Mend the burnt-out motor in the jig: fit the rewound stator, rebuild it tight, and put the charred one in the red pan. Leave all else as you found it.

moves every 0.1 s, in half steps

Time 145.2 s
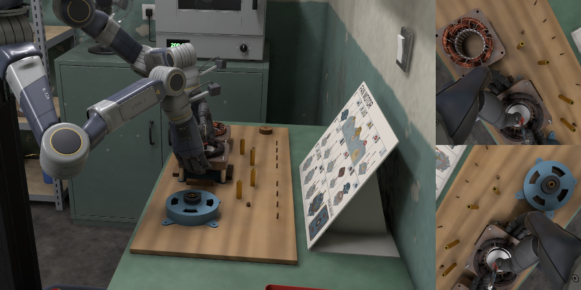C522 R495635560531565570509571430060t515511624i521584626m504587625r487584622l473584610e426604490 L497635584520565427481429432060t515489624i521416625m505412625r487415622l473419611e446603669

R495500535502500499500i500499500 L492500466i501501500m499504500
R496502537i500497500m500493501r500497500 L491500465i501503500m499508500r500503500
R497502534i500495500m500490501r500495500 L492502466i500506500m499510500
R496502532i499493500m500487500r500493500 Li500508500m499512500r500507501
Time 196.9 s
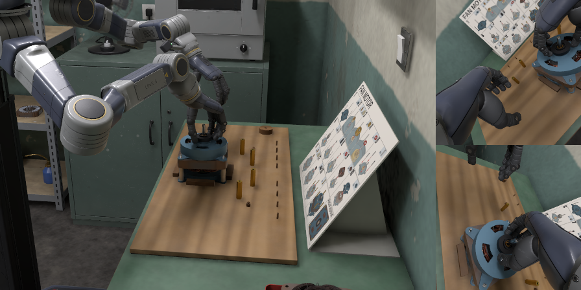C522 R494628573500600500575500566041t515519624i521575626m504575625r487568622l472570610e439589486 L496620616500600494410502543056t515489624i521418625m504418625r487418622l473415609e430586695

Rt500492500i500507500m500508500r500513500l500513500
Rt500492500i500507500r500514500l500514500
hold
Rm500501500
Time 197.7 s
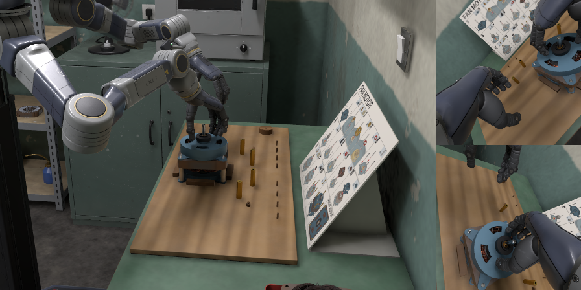C522 R494625573500600500575500566056t515511624i521582626m504582625r487583622l472584610e439588486 L496620616500600494410502543056t515489624i521418625m504418625r487418622l473415609e430586696

R497442499e518464497
R497440499
R498452501
R498472501
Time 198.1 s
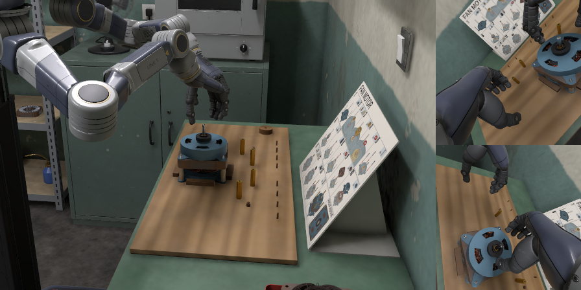C522 R494614573500600500575500566056t515511624i521582626m504582625r487583622l472584610e442581486 L496619616500600494410502543056t515489624i521418625m504418625r487418622l473415609e430586696

R497488499
hold
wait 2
Lt500501501i500498501m500501500
Lt500506501i499492501m500513495r500507498l500502500
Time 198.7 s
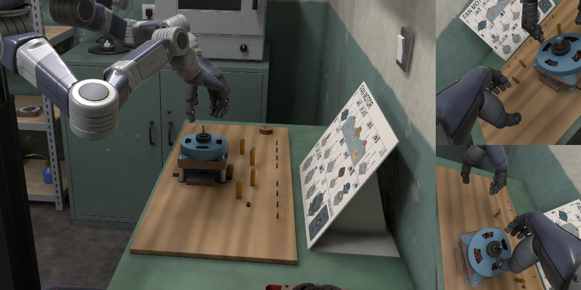C522 R494613573500600500575500566056t515511624i521582626m504582625r487583622l472584610e443580486 L496619616500600494410502543057t515490625i521416626m504419625r487418622l473416609e430586696

Lt500513501i497487501m501532477r501527487l503519498
Lt500517499i495482498m502535459r502538467l506541482
Lt500514498i496488498m501521459r503531455l506540461
Lt500510498m500505478r502513461l504521458
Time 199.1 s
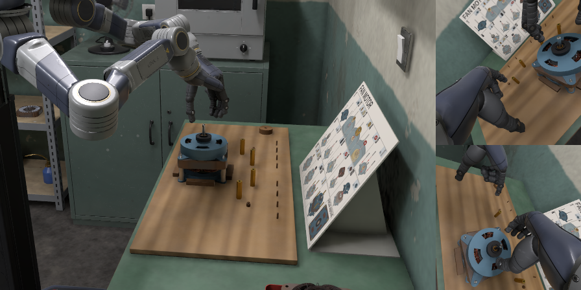C522 R494613573500600500575500566056t515511624i521582626m504582625r487583622l472584610e443580486 L496619616500600494410502543064t515507624i516399625m506456584r489458587l478458589e430586696

Li499496499m500501491l501504472
Lm500500496
hold
hold
Rt500497501i499505501m500493497r500497499 Ll500500499
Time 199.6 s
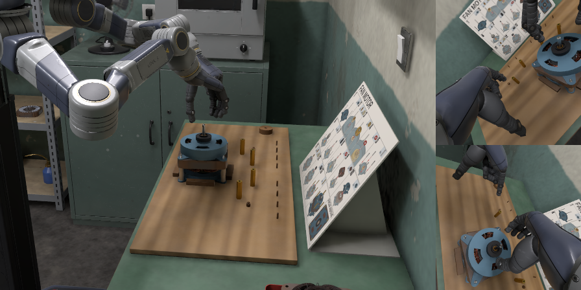C522 R494613573500600500575500566056t515511624i521582626m504582625r487583622l472584610e443580486 L496619616500600494410502543072t515512623i515395624m506456574r490460566l479462561e430586695

Rt500489501i497513501m501474485r501480492l502490500
Rt500482500i495518499m501465466r502463474l505466490 Ll500499499
Rt500482498i495516497m502475461r502465457l506456468
Ri497509497m501489468r503480459l504470456
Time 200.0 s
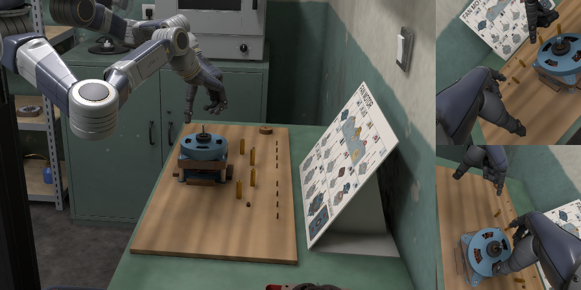C522 R494613573500600500575500566066t515493624i516602625m505547591r489545593l477548596e443580486 L496619616500600494410502543072t515512623i515395624m506456574r490460566l479461560e430586696

Rr501495477l501492466
Rl500500484
Rm500499498r500500495l501500495
Rr500500496l501500497
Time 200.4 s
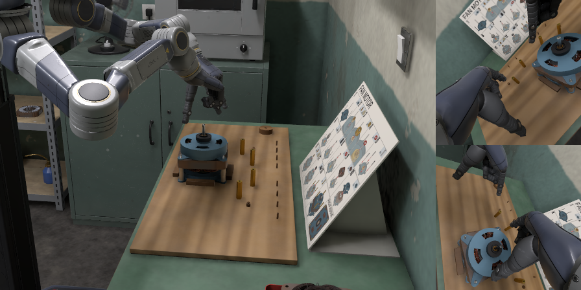C522 R494613573500600500575500566070t515488623i515603625m506544575r490540569l478538562e443580486 L496619616500600494410502543072t515512623i515395624m506456574r490460566l479461560e430586696

R501500497t500510501i500493501 L499498498t500494501i500512501
R508500492500496500500t500515501i500488501 L505500496t500489501i500517501
R519500488500494500500t500514501 L512500493t500487501i500515501
R534502479500490500500t500511500i500495499 L521500489502500499500t500488500i500513500
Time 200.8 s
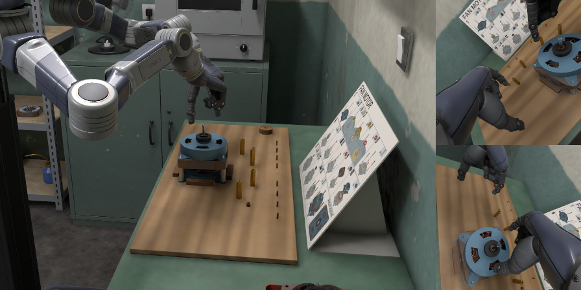C522 R496613571500600500573500568050t515502625i515590626m506543575r490540567l479539560e443580486 L497620616500600494410502543053t515501624i515411625m506456574r490460566l479461560e431586695

R548504470500486500500t500512500i500493499 L532502484t500488500i500513500
R558504464500482500500t500512500i500491500 L543504479504500500500t500488500i500512500
R564502461502480499500t500511500i500490500e509490507 L548504475t500488500i500512500
R567504458502480499500t500509500i500489500 L552504473504498498500t500489500i500511500
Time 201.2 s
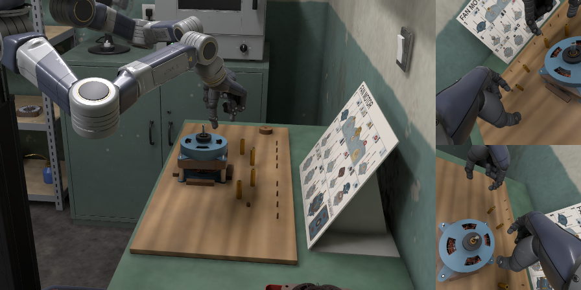C522 R509615564499600500564501577031t515516625i515581626m506543575r490540567l479539560e444579486 L507621611499600496410501543030t515486624i515427625m506456574r490460566l479461560e440584689

R567506458499480498500t500508500i500488500 L553504472504498498500t500491500i500505500e548484466
R563514460499482498500t500509500i500488500 L554510474504498498500t500491500i500504500e546486465
R555526465500484500500t501503499i501494499r500500499l500500499 L549520477t500498499i500504499
R540550476500488500500i500496500 L536534482502500499500t502481495i503523493m500500498r500500498l500500498
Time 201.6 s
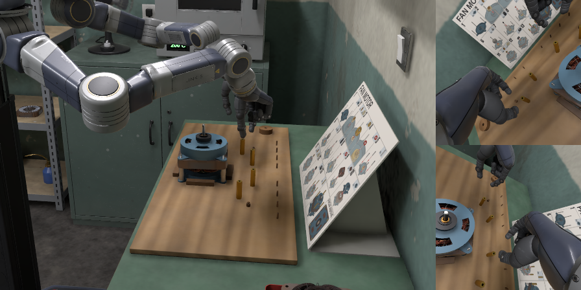C522 R523618556499600500552501585014t515526624i516567626m506543574r490540566l479539560e448579491 L519624606499600499409500542016t515476624i516434625m506456574r490460566l479461560e450582682

R522564486499492498500t500502499i500495499 L521542489502500499500t500496500i500501500m500500501r499500500l500501500
R506562493t501511498i501487497m500500498r500501498l500501499 L508540494l500500501
R497550499t500503501i499500500m500501500r500501500l500500501 L501530497i498489503r500500501l500500501
R497534499t500503500i500497499m500500499l501500500e499510507 L498520501
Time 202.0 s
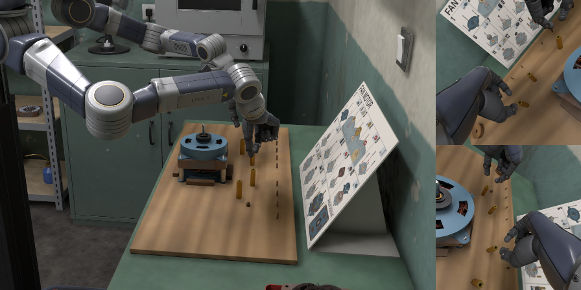C522 R527632554499600500549500587004t516532623i516559624m506543573r490541565l478539559e448584495 L522632604499600500409499542010t515471624i516436625m506456575r490460566l478461560e451586678

R497520499t499496501i499506501m500500501r500500501l500500501 L497514499
hold
hold
hold
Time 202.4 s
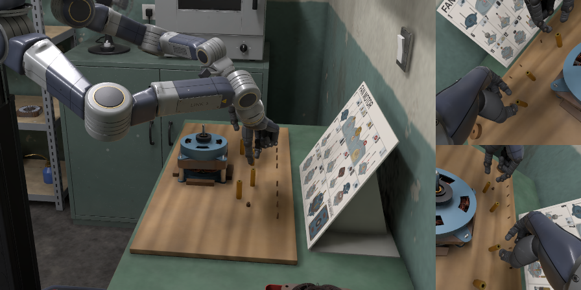C522 R527634554500600500549501587011t515528624i515565625m506543574r490541566l478539560e447585495 L522634604500600500409500542011t515472624i515435625m506456575r490460566l478461560e450587678

hold
hold
R498508501t500501500 L498506501t500499500
R498516501 L498516501
R497526499 L498526501e498508496
